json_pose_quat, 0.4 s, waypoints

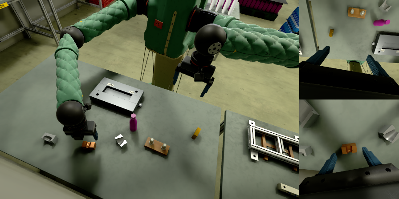R 959 22 92, -1 0 -100, -50 86 1, 76. L 641 332 325, 0 0 -100, 0 -100 0, 110. Base. Camera 1098 355 763, -57 -23 -79, -48 87 9
{"right": {"position": [0.959, 0.022, 0.092], "rotation": [0.007, 0.260, -0.966, -0.002], "gripper": 0.076}, "left": {"position": [0.641, 0.332, 0.325], "rotation": [0.001, 1.000, 0.001, -0.001], "gripper": 0.110}, "base": [0.000, 0.000, 0.000]}

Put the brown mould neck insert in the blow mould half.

{"right": {"position": [0.969, 0.026, 0.074], "rotation": [-0.001, 0.222, -0.975, -0.001]}, "left": {"rotation": [0.000, 1.000, 0.001, 0.000]}}
